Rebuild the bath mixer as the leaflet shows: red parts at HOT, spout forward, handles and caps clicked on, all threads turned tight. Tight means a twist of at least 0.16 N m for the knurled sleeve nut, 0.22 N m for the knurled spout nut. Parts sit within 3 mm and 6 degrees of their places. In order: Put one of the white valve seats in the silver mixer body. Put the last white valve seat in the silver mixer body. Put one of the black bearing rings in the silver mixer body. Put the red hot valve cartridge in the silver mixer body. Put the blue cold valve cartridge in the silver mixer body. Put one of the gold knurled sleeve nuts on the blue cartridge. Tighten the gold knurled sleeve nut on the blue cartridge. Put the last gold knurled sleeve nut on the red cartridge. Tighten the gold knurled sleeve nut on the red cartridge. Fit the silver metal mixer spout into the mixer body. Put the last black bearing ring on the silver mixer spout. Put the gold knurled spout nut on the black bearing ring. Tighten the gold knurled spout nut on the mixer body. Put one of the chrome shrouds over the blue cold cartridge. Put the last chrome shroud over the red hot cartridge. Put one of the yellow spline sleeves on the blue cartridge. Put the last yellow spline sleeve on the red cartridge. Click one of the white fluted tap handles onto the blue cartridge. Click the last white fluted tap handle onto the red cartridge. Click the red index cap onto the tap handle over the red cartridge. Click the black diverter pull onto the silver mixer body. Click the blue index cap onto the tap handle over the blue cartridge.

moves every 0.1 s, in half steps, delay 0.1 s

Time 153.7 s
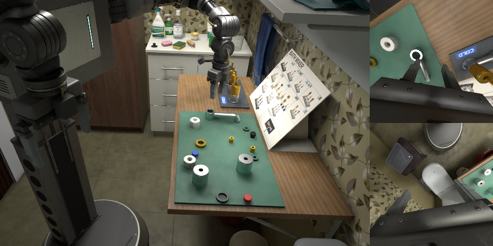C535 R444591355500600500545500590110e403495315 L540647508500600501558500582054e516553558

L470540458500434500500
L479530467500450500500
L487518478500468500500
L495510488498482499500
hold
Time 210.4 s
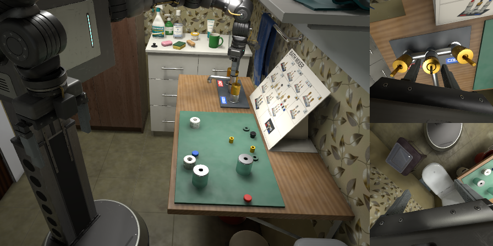C535 R444591355500600500545500590110e403495315 L568642561500600500469500405051e511553564

L500500500500384500500
L501498498500384500500
L498500499500382500500
L500500500500382500500
L500500500500384500500
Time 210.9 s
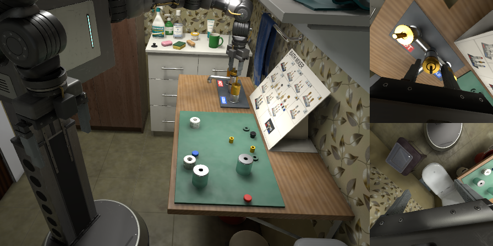C535 R444591355500600500545500590110e403495315 L568641561500600500563500422051e511555565

L500500500500384500500e500494500
L500500500500382500500
L500498500500382500500
L498500499500384500500e502498501
L498500499500384500500
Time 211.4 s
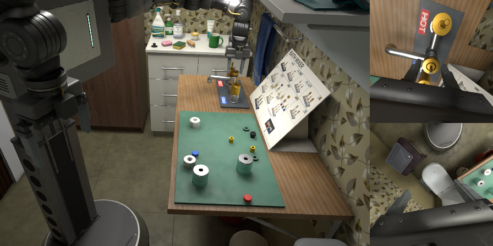C535 R444591355500600500545500590110e403495315 L568642561500600500599500511051e510555565

L500500500499384502500
L500500500499382502500e500500496
L500500500500382500500
L500498500500382500500
L497498501500382500500e501498503
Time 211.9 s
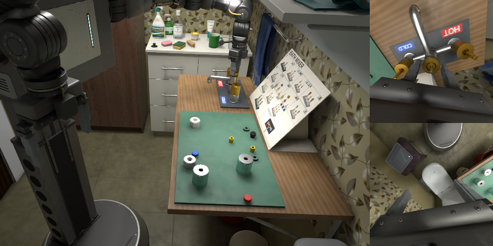C535 R444591355500600500545500590110e403495315 L569642561500600500545500589051e511555565

L500500500500382500500
L501500498500384500500
L500500500500382500500
L500500500500382500500
L498500499500406500500
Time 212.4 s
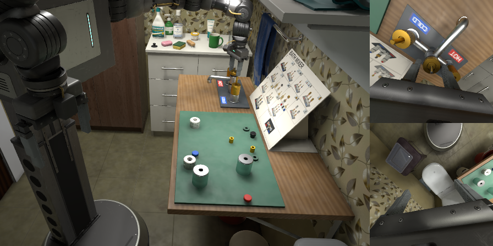C535 R444591355500600500545500590110e404495315 L568642561500600500449500586051e511556565

L498500499500450500500
hold
hold
hold
L500498500500500500481
hold
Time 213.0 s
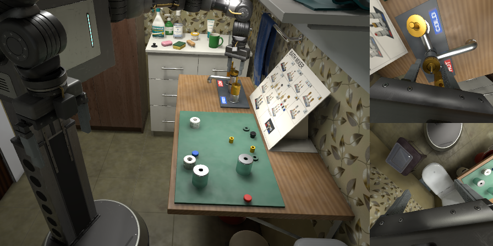C535 R444591355500600500545500590110e404495315 L568642561500600500418500557051e510557565

hold
L500500500
hold
hold
L500500500500524500500e500492500
L500500500500568500500
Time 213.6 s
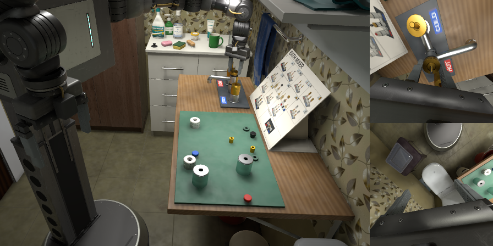C535 R444591355500600500545500590110e404495315 L568641561500600500418500557041e511557565

L500500500500604500500
L500500500500616500500
L500500500500618500500
L500500500500620500500e499486497
L500500500500620500500
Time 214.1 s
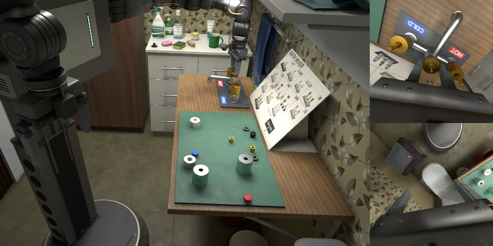C535 R444591355500600500545500590110e403495315 L568642561500600500482500598041e511556565

L500500500500620500500
L500500500500620500500
L500500500500620500500
L500500500500618500500
L500500500500620500500
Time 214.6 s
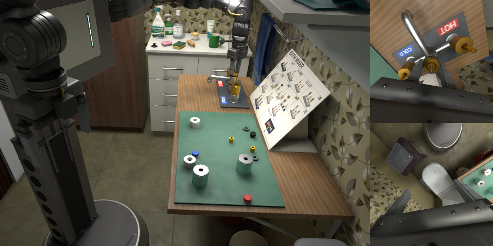C535 R444591355500600500545500590110e403495315 L568642561500600500574500567041e511553565

L500500500500620500500e501486498
L500500500500618500500
L500500500500618500500
L500500500500618500500
L500500500500620500500
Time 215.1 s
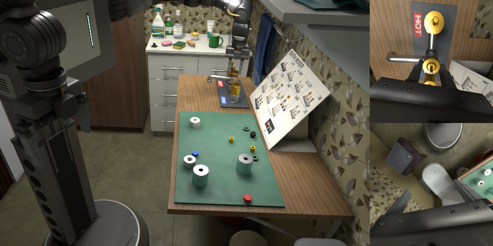C535 R444591355500600500545500590110e403495315 L568642561500600500596500472041e511551564

L500500500500620500500
L500500500500620500500e501502498
L500500500500620500500
L500500500500620500500
L500500500500618500500e500500504
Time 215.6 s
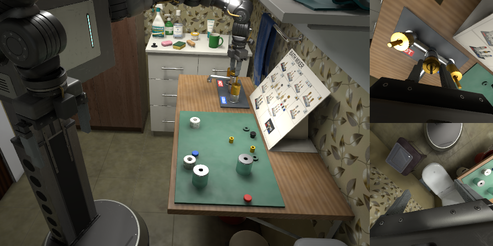C535 R444591355500600500545500590110e403495315 L568642561500600500526500403041e511550564

L500500500500604500500
L500500500500580500500
L500500500500562500500
L500500500500554500500
L500500500500552500500
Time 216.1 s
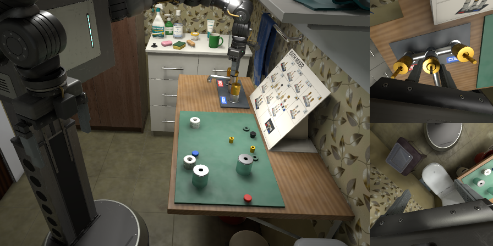C535 R444591355500600500545500590110e403495315 L568642561500600500450500413041e511550564

L500500500500552500500
L500500500500546500500
L500500500500536500500
L500500500500488500500
hold
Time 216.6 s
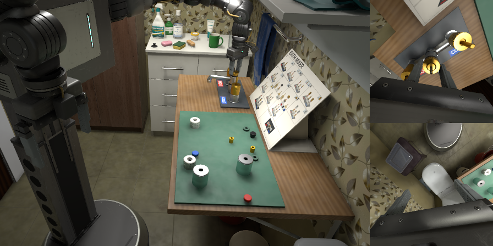C535 R444591355500600500545500590110e403495315 L568642561500600500422500437041e511549564

hold
hold
hold
L500500500500506500500
L500500500500514500500
L500500500500524500500
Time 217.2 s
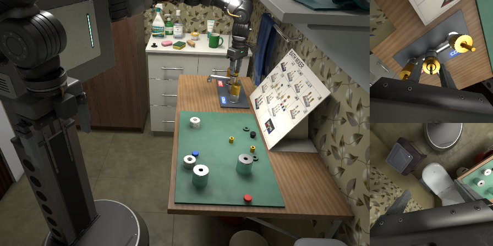C535 R444591355500600500545500590110e403495315 L568642561500600500427500431040e511549564

L500500500500528500500
hold
hold
L500500500500506500500
hold
hold
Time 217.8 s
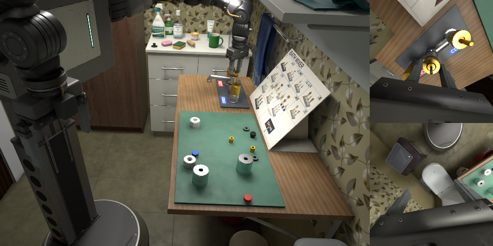C535 R444591355500600500545500590110e403495315 L568642561500600500420500440041e512549564

hold
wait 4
L502500501500504500513
hold
hold
hold
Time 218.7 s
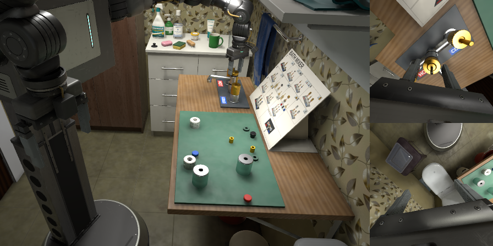C535 R444591355500600500545500590110e403495315 L569642561500600500419500442054e512549563

L499492497
L499474493
L500460487
L500454478
L502460465500498500500
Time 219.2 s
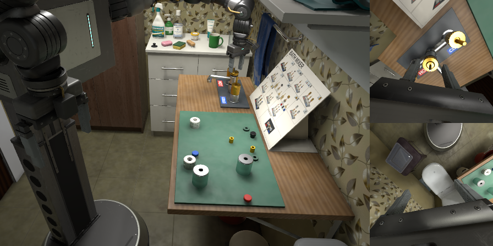C535 R444591355500600500545500590110e403495315 L569637560500600500418500442054e511547564

L504468453500494500500
L505484437500490500500
L504498421500486500500
L503512405500482500500
L502520394500480500500
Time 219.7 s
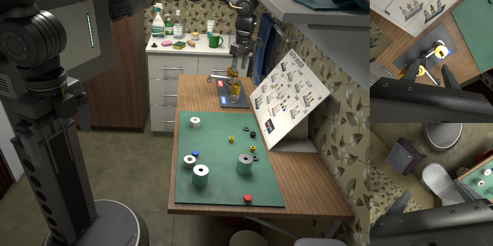C535 R444591355500600500545500590110e403495315 L570632545500600500423500436054e513545561

L500528390500478500500
L498532389500478500500
L496534388499476502511
L494534387499476502500
L493532389498478499500
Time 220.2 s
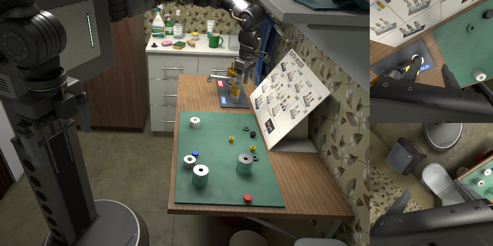C535 R444591355500600500545500590110e403495315 L569639518500600501437500422055e521547549

L491532390498478499500
L491530390498478499500
L489528389500478500500
L490524387500478500500
L488522386500478500500
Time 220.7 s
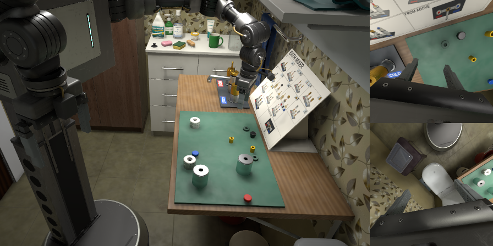C535 R444591355500600500545500590110e403495315 L567647490500600500453500412065e529553533

L487518388500478500500
L485514387500478500500
L486508385498478499500
L486506385498476499500
L486502385500476500500
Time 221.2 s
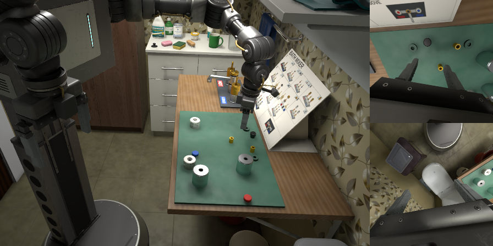C535 R444591355500600500545500590110e403495315 L564651462500600500471500404065e534558511

L485500385500478500500e496496393
L485498385500478500500e489488389
L484496389501478498500
L484496398501480498500
L486498412500484500500
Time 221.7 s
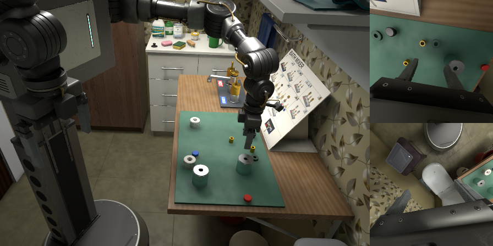C535 R444591355500600500545500590110e403495315 L561651434500600501490501400065e532558485

L489500429500486500500
L491502446498490499500
L494502463498492499500
L497502480
L498500490
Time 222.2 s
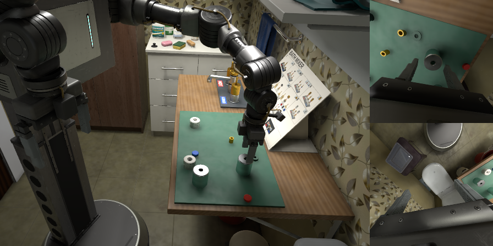C535 R444591355500600500545500590110e403495315 L559651420500600500500500400065e527560468

L499500497
hold
hold
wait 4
L500512500
L500526500
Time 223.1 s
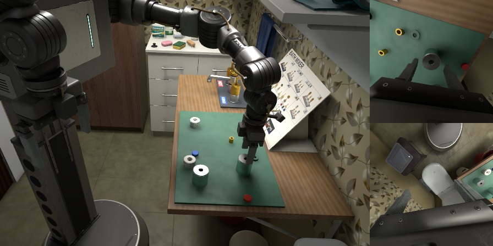C535 R444591355500600500545500590110e403495315 L559651419500600500500500400065e527561467

L497538501
L499544502
L499542502
L500536500
L498526499
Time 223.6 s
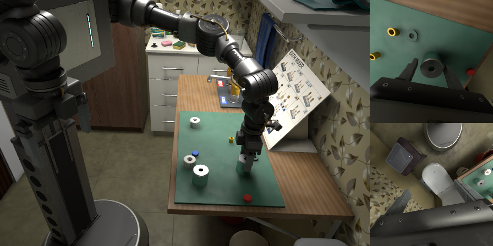C535 R444591355500600500545500590110e403495315 L558660419500600500500500400065e525567465

L500516500
L500508500
hold
hold
L500500500500500500476
hold
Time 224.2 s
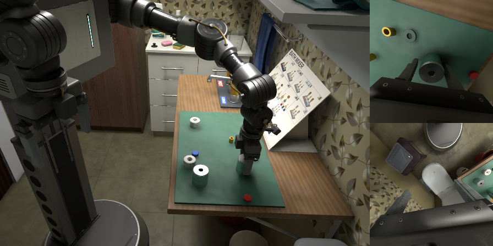C535 R444591355500600500545500590110e403495315 L558663419500600500500500400065e524569463

hold
hold
L501496503
L500486504
L501474512
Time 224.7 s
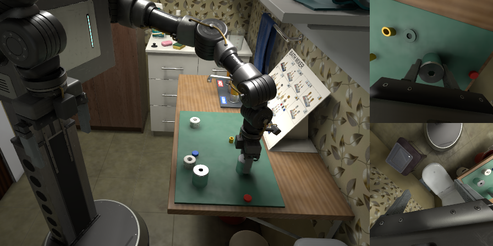C535 R444591355500600500545500590110e403495315 L558663419500600500500500400050e524569464

L503468533
L504468558
L506474586
L503480605
L500484614
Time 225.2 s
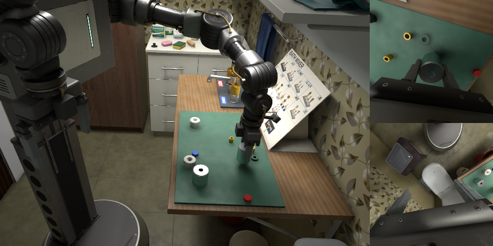C535 R444591355500600500545500590110e403495315 L559657429500600500500500400050e530564477

L496484614e519476617
L493484615
L489482615
L490480614
L490478614
